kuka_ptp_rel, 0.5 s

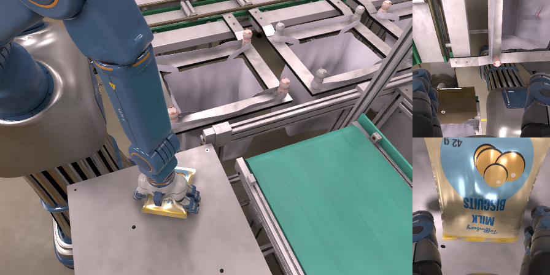R joints 24 39 -26 125 12 5 -25, 281 -407 882, 0 0 -100, 88 -48 0, 115, tips 0 -72 116, 15 70 117, -15 70 117. L joints -22 22 -21 106 -15 55 101, 447 191 1145, 0 0 -100, 0 -100 0, 115, tips 0 72 116, 15 -71 117, -15 -71 117. Torso joints 285. Camera 265 -699 1524, 22 54 -81, 94 -35 2

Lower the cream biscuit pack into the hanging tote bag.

R: PTP_REL {A1 0.74, A2 0.80, A3 0.66, A4 -0.30, A5 0.04, A6 -0.64, A7 -0.07}
R: GRIP(112.9)
R: SET_thumb({thumb_x 0.0, thumb_y 4.4, thumb_z 0.0})
R: SET_index({index_x 0.0, index_y -5.5, index_z 0.0})
R: SET_middle({middle_x 0.1, middle_y -5.5, middle_z 0.0})
